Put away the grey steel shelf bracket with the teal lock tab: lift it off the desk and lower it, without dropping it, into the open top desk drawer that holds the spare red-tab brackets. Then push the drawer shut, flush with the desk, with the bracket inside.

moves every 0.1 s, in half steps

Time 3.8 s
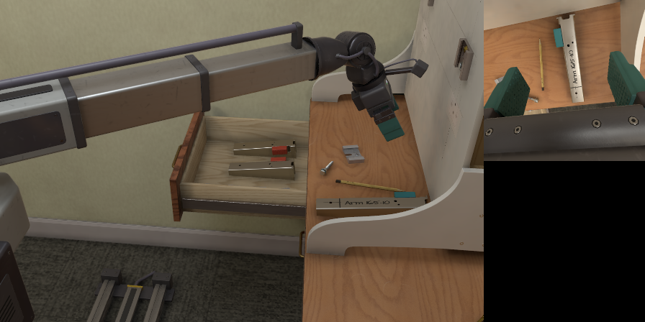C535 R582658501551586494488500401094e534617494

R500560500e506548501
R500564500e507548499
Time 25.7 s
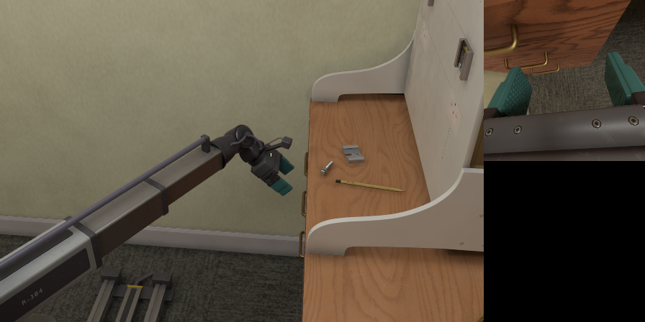C535 R534743565572568491488500401088e481710550

R446500507
R470502504
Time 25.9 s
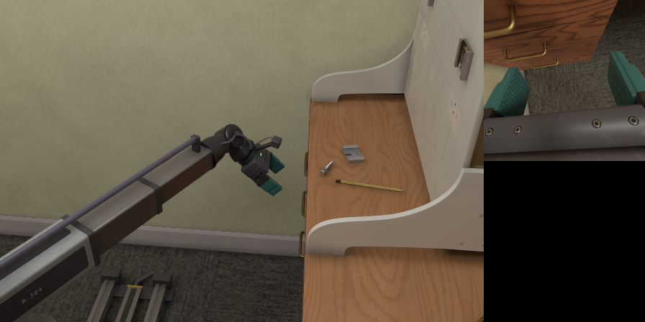C535 R526743566572568491488500401094e476710550

hold
hold
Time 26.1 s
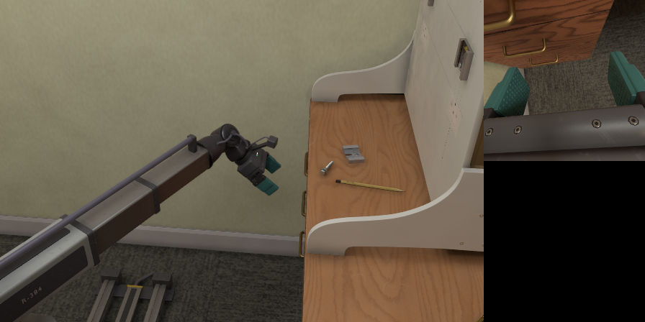C535 R525743566572569491488500401094e474710550

hold
hold
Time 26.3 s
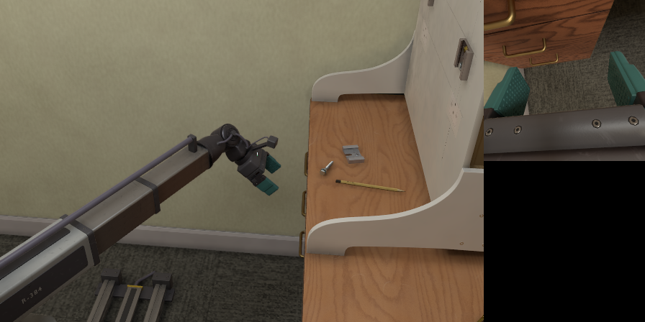C535 R525743566572569491488500401094e474710550

hold
hold
